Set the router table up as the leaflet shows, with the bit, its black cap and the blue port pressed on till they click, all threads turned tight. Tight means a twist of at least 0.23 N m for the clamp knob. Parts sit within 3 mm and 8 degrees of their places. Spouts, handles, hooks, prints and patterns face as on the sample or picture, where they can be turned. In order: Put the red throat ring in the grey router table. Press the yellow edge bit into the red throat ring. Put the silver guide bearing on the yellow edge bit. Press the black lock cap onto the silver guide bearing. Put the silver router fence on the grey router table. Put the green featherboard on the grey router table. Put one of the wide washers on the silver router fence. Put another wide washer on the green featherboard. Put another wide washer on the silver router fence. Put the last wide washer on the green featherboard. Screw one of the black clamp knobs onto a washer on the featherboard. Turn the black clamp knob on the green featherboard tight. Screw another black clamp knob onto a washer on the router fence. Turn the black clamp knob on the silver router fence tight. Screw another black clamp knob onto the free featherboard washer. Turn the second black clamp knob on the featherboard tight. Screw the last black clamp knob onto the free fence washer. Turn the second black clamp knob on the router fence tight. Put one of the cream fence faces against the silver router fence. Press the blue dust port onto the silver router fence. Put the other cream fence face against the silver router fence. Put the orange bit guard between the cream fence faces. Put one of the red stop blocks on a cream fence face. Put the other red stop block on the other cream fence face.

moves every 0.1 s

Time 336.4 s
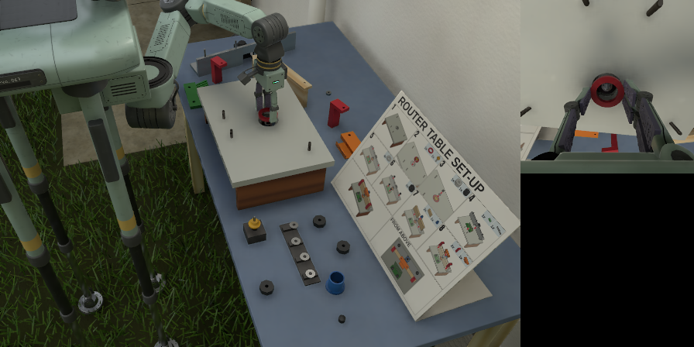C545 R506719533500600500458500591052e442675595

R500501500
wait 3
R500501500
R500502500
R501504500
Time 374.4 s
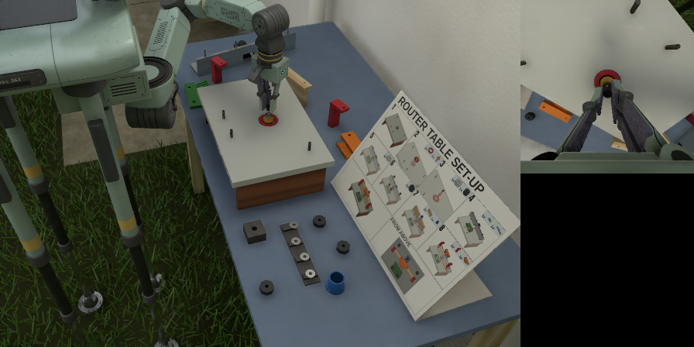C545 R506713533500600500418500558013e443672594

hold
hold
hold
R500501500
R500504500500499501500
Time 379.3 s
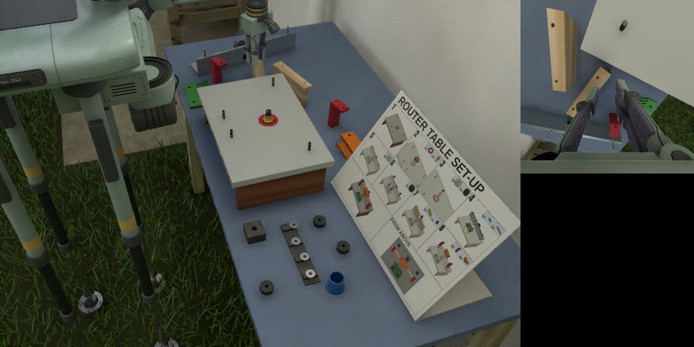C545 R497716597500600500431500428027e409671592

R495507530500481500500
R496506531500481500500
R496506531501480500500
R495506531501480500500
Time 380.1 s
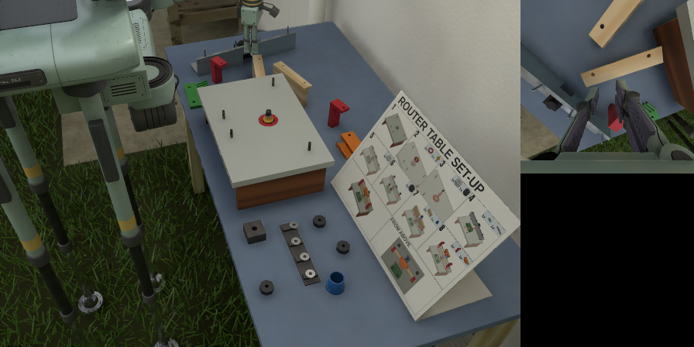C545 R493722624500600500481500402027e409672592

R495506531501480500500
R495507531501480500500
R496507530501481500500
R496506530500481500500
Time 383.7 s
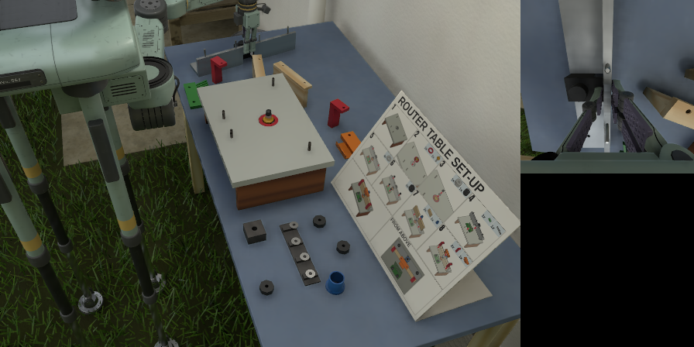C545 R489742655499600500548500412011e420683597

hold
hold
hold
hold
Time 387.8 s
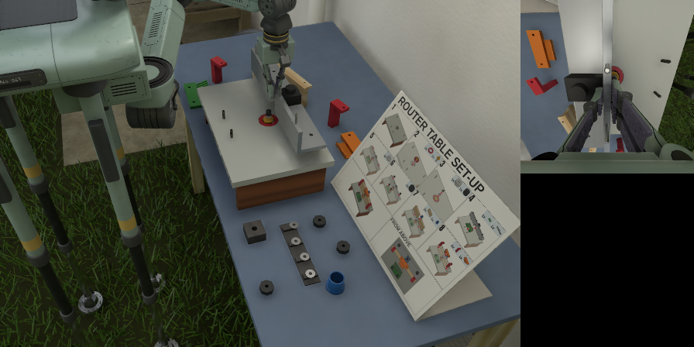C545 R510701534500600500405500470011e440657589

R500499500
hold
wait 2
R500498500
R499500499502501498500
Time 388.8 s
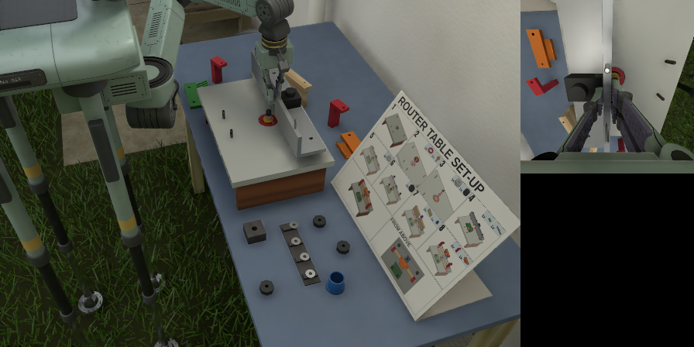C545 R509703534502600503405503470011e440657589

R500503500
R500503500
R500503500
R500504500
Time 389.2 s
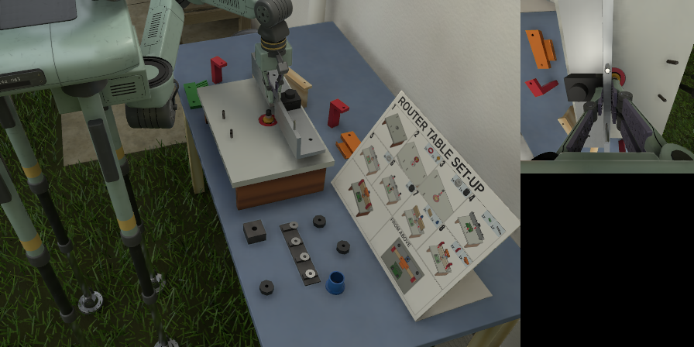C545 R509705534503600502405503470011e439658589

R500506500
R501498500500500500500
hold
hold
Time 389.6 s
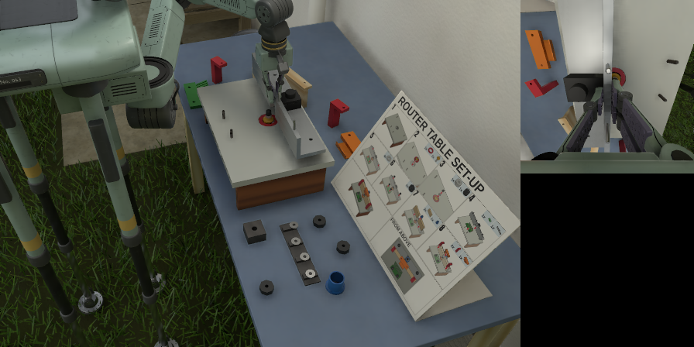C545 R510705534502600502404503471011e439658589

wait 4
R500498500
R500499501
hold
R499499500
R499499499500499500500
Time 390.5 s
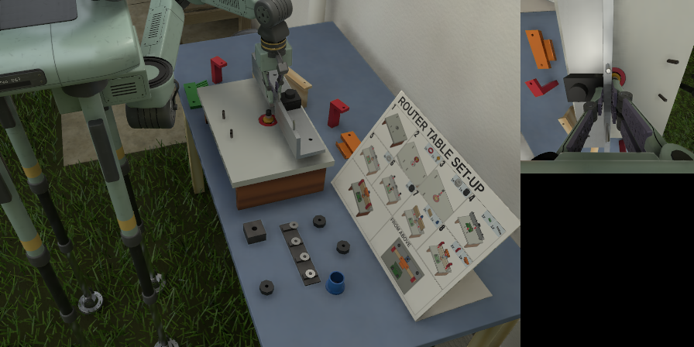C545 R509705534503600503404503471011e439658589

hold
R501498499
R501498499500500500500
R501499499
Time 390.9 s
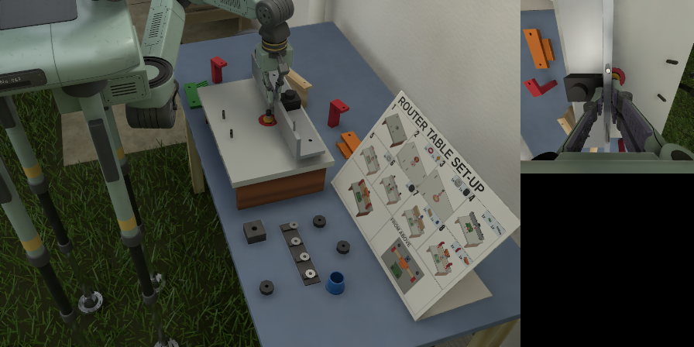C545 R509705534501600503405502470011e440658589

R502499500
hold
R501498501
R500499501
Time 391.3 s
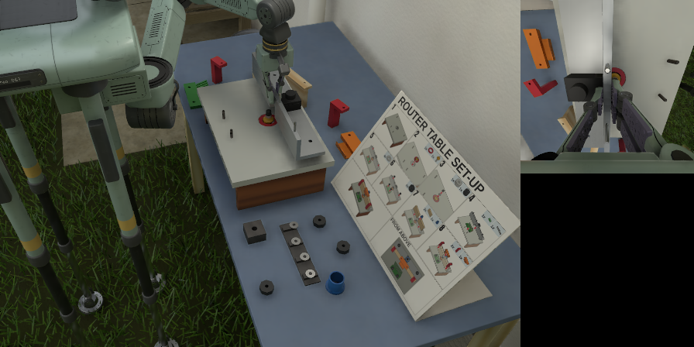C545 R510705534501600503404502471011e440658589

R499499502
R498499501
hold
R498499499
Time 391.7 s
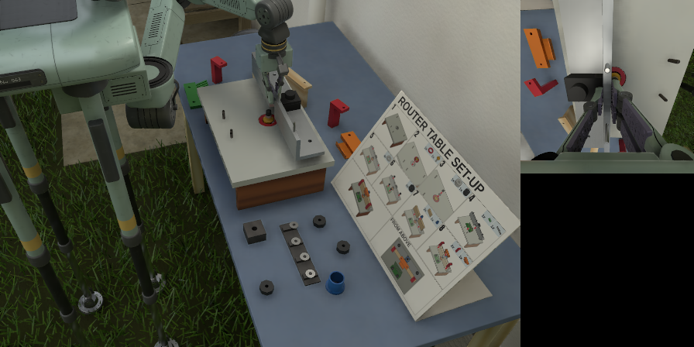C545 R509706534502600504404503471011e439658589

R499499498
R500498498
R502498499
R502498499
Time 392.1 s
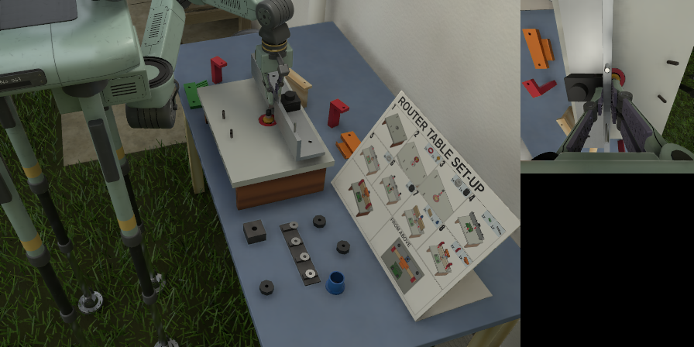C545 R509706533501600503405502470011e440658589

R502499500
R501499501
R500499501
hold
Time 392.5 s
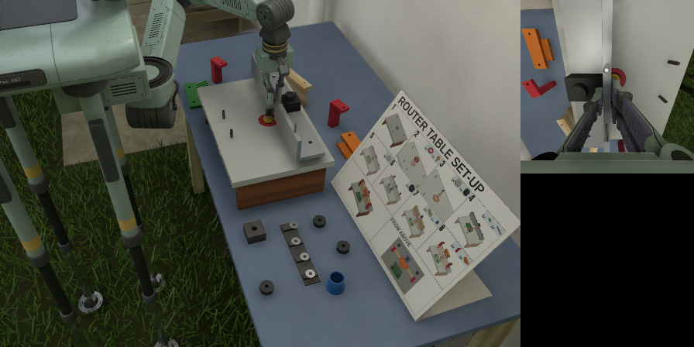C545 R510706534501600502405502470011e440658589

hold
R500498500
R500499500
R499502500
R499503500
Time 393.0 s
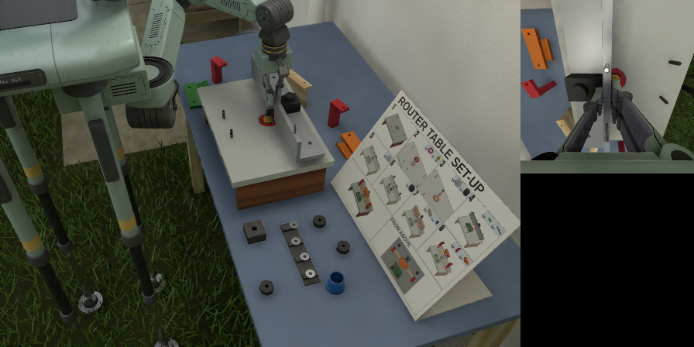C545 R509708534502600503405502470011e440659590

R500503500
R500503500
R500504500
R500504500
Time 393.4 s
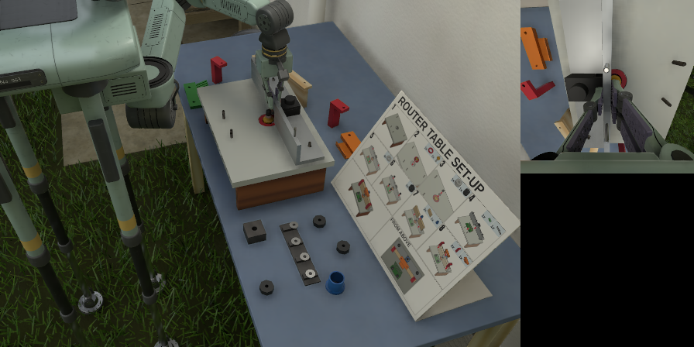C545 R509710534501600503405502470011e440660590

R500503500
R500502500501500499500
R500501500
hold
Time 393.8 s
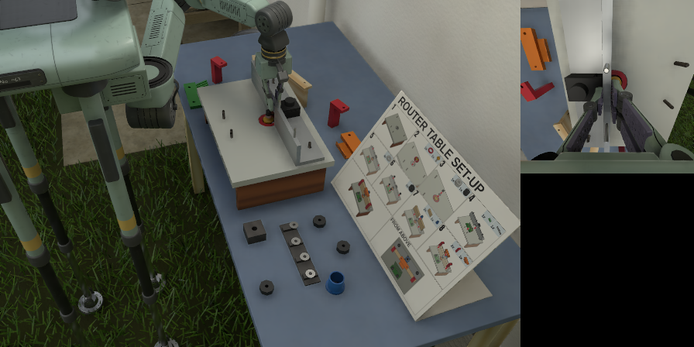C545 R509711534502600501405503470011e439661591

R500500500
hold
hold
R500498500500500499500
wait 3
R500500500500500500510
hold
hold
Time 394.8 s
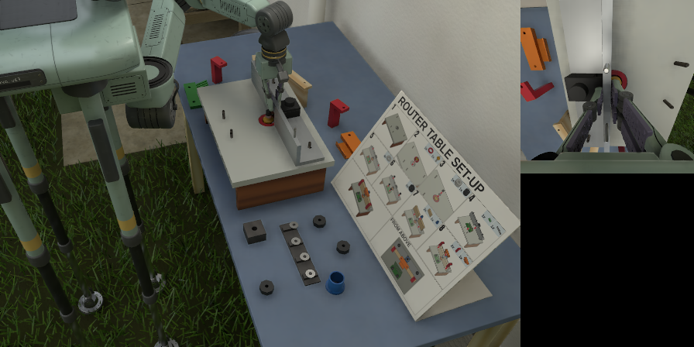C545 R509711534502600502405502470015e440661591

hold
hold
hold
R500496500501500500500
R500489500
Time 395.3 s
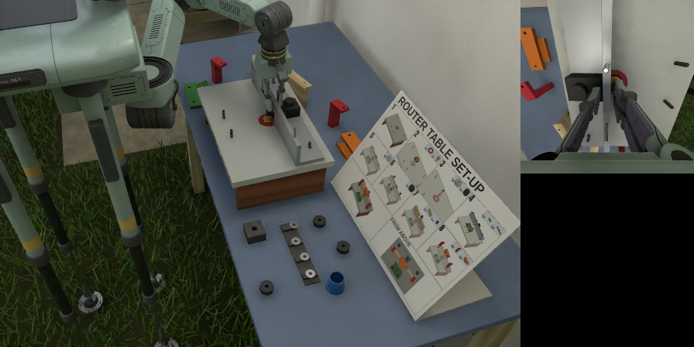C545 R509711534502600502405503470021e439661591

R500479499501500500500
R500471499501500501540
R500469500500500501540
R500472500500500500540
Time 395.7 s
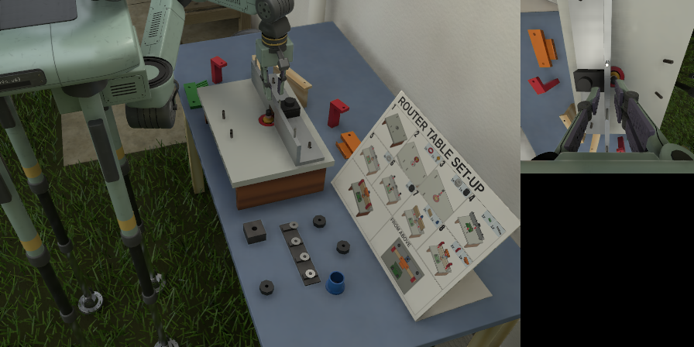C545 R509700534502600503405503470027e440656588

R499478500500500500540
R500484500500500500540
R500490500500500500540
R500496501500500500540
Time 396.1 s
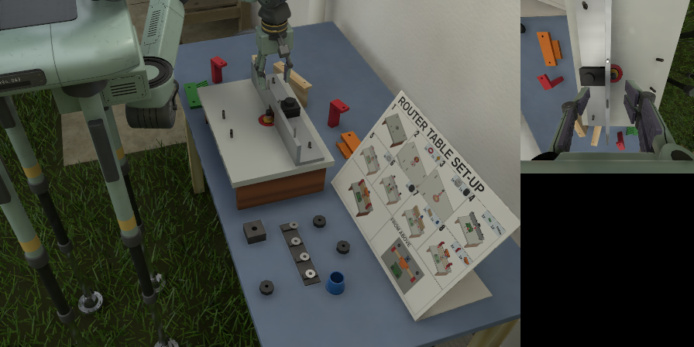C545 R509692534502600503405503470062e440654587

R500499500500500500533
hold
hold
hold
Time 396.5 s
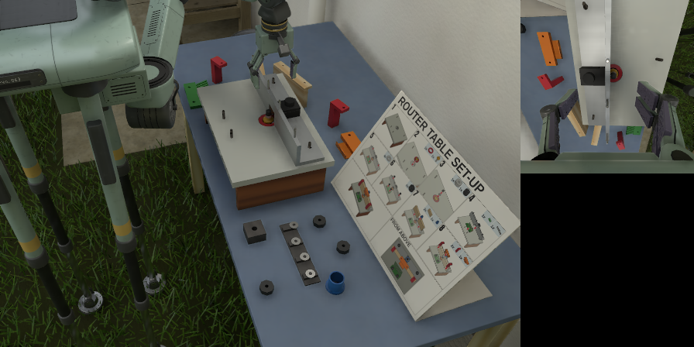C545 R509692534502600503405503470095e440653587

hold
B496496500
B489489500
B480480500
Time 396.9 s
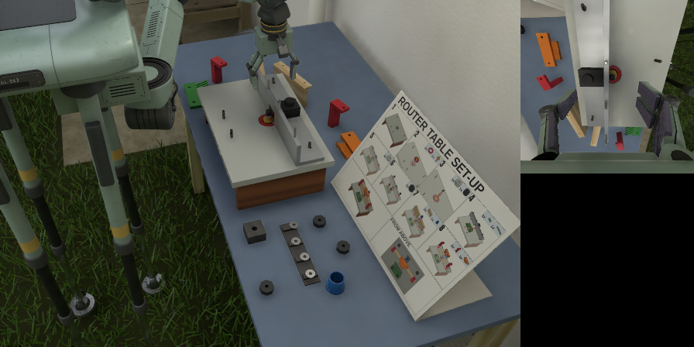C545 R508693532502600503405503470095e439654585

B473473500
B468468500
B465465500
B461461500
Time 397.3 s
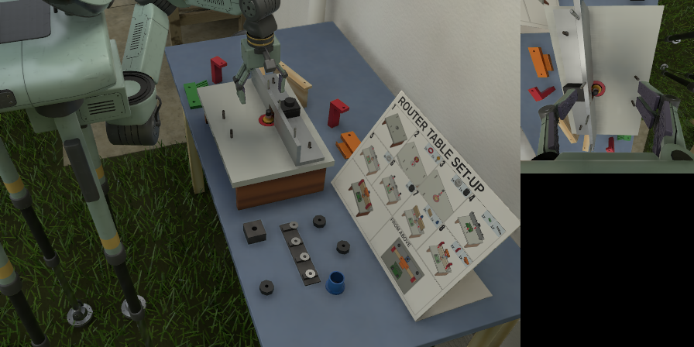C545 R500692515502600503405503470095e430654568

B461461500
B462462500
B465465500
B470470500
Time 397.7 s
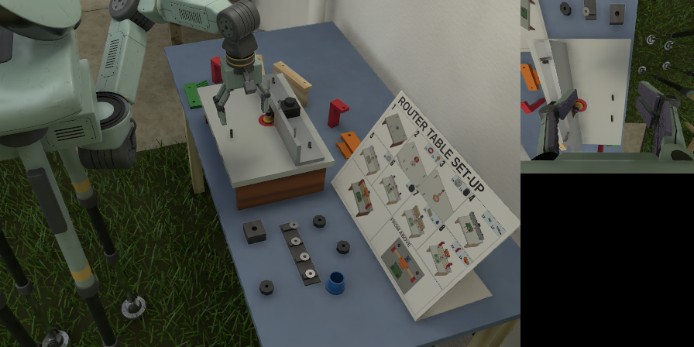C545 R489692494502600503405503470095e419653548

B476476500
B483483500
B491491500
hold
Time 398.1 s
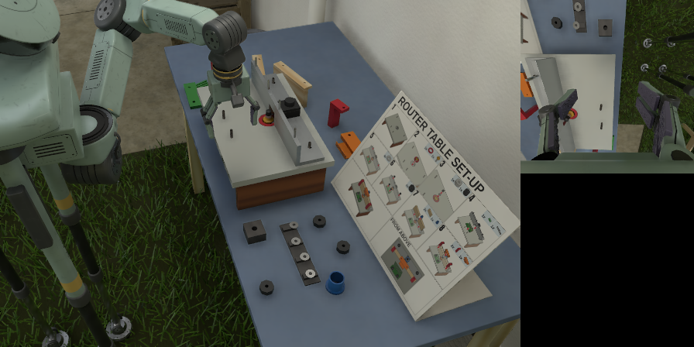C545 R483692484502600503405503470095e414653538

hold
R499502506 B500500500
R496503511
R493506521
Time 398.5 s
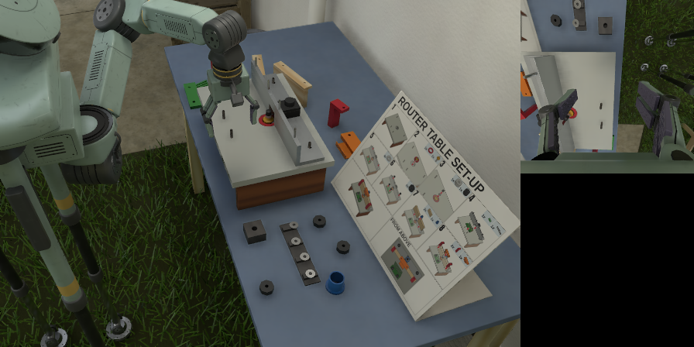C545 R483693487502600503405503470095e413655539

R491509530
R488512540
R486514546
R485516550e462516504
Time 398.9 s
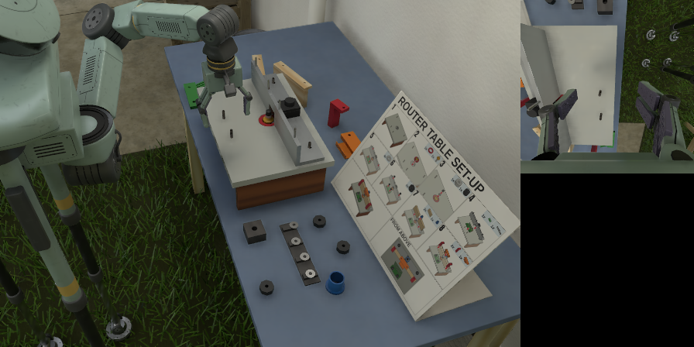C545 R478698503502600502405503470095e402664543

R485516551500500501500e460506498
R484515551e464507497
R485515550e466504495
R485515551500499500500e470506495
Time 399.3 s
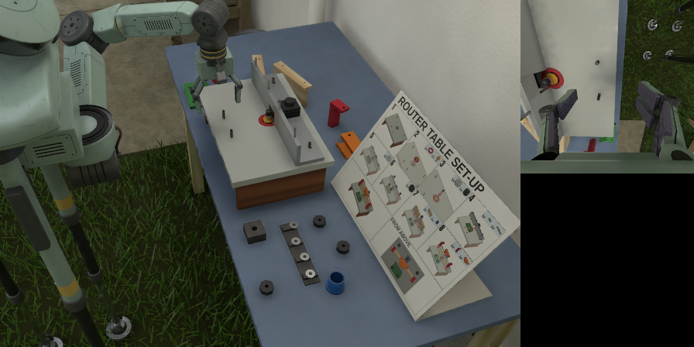C545 R472705524502600502405502470095e386668542

R485514550e477511497
R485515550500500501500e480506496
R485516550e482499494
R485515550e486503496
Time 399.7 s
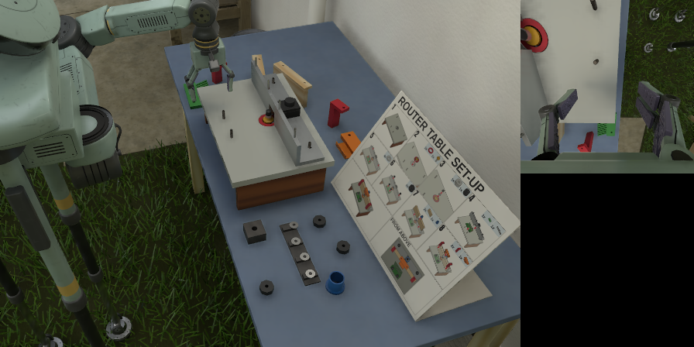C545 R465711546501600501405501470095e377670540

R485515550e490509499
R486515550500499500500
R486515550
R486518550
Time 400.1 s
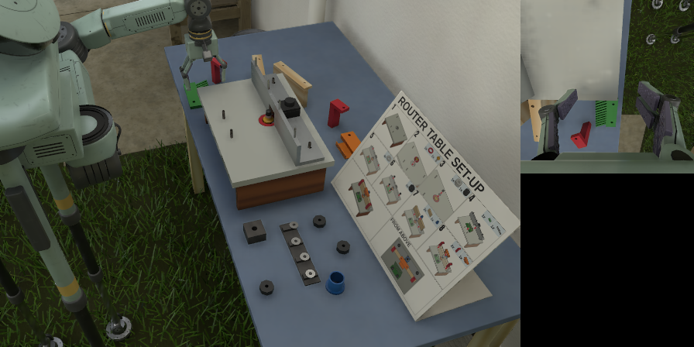C545 R458718567501600500405501469095e374675541

R486520550
R487523548
R488525545
R489525539500500501500
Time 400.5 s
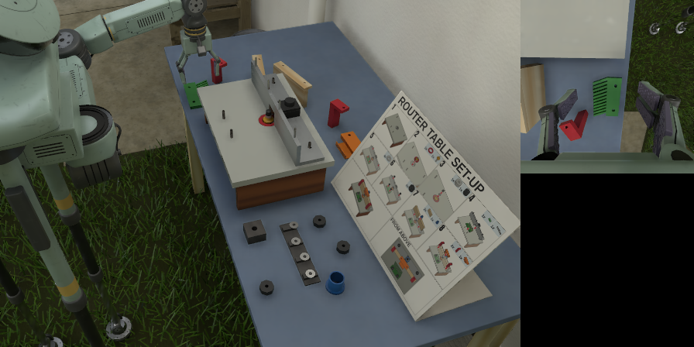C545 R452727588501600500405500469095e375681543

R491524534
R494522527
R495520522
R497516515
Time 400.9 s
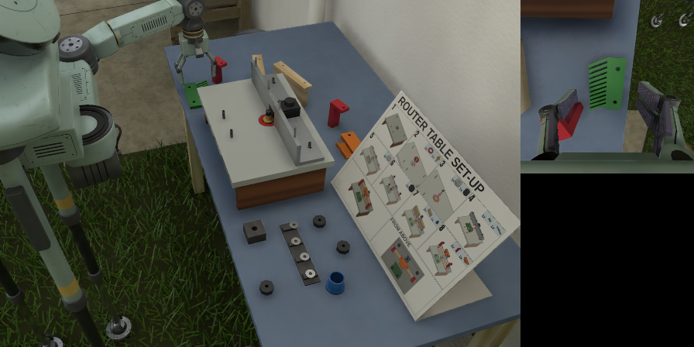C545 R449736599500600499405499469095e378686545

R498514510
R500510505
R500505502
R500502501
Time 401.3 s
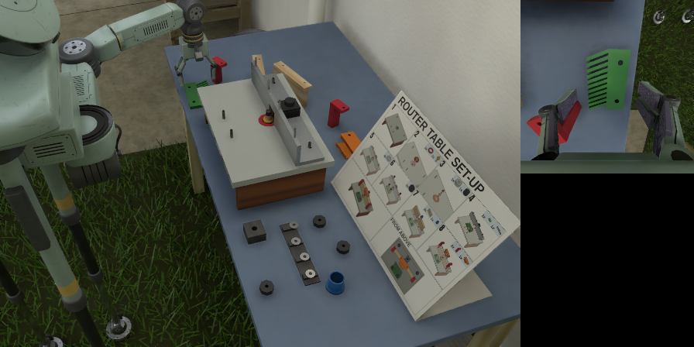C545 R448741603500600500405500469095e379688545

hold
hold
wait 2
R501503500500502500500
R501508500500503500500
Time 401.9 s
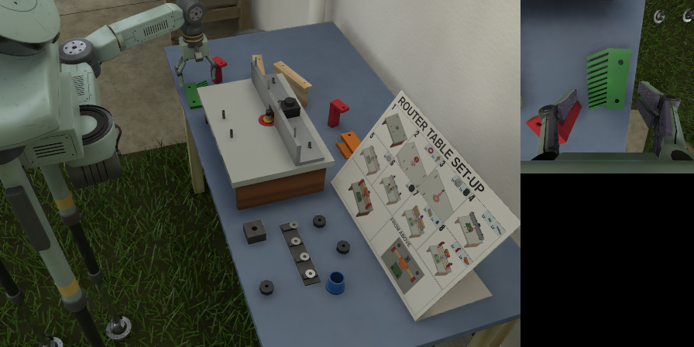C545 R448742603500600500405500469095e379689545

R501516500
R500521500500501500500
R500522500
R500519500
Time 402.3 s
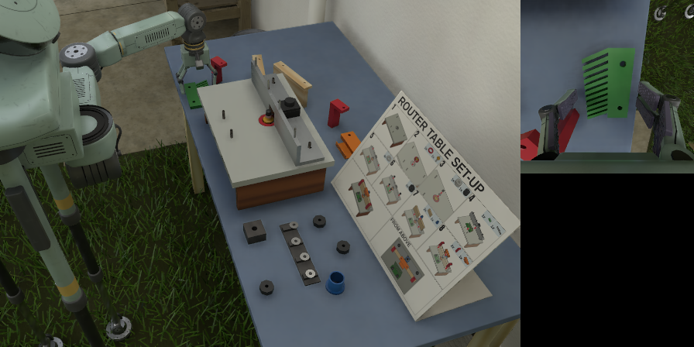C545 R448750603500600500404499472095e379692546

R500515500
R500511500
R500506500
R500503500
